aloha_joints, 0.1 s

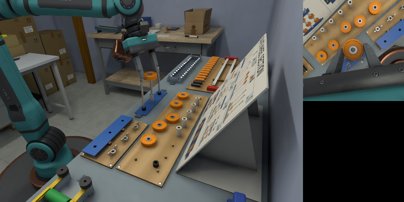R joints -22 -11 107 -19 71 -124, 580 139 159, 33 -19 -92, -50 -86 0, 47. Camera 869 -404 397, -41 77 -49, 90 43 -6
[-0.389, -0.195, 1.865, -0.329, 1.241, -2.156, 0.42]

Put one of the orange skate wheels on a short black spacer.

[-0.531, -0.170, 1.836, -0.350, 1.290, -2.022, 0.34]
